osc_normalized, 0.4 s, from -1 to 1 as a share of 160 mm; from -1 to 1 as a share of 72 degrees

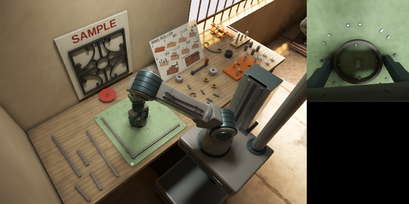R 203 -414 23, 0 0 -100, -100 3 0, 97. Base. Camera 612 192 1134, -40 -47 -79, -76 65 0

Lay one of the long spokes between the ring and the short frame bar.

[0.096, 0.003, 0.208, 0.000, 0.000, 0.000, -0.76, 0.000, 0.000, 0.000]
